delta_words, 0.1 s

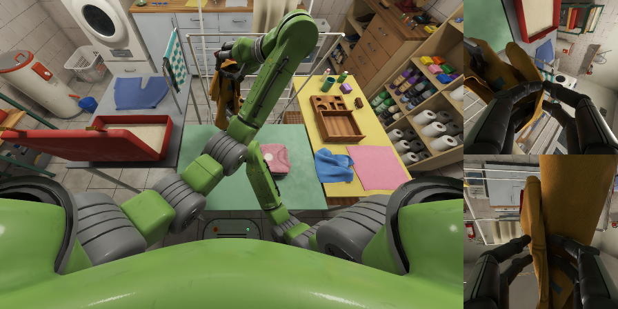R 21 499 508, -15 11 98, -99 0 -15, 27, tips 19 -23 146, 18 21 146, -18 21 146, -18 -21 146. L -31 319 504, -67 56 48, -61 -79 7, 0, tips 19 9 145, 18 -6 143, -18 -7 144, -18 7 144. Base. Head 0 62. Camera 1600, 0 88 47, 100 0 0

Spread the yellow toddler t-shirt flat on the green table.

R away 2 close 8t500504500i500495499m500495499r500505499 L right 0t500480489i500528482m500528482r500471481 B500500500
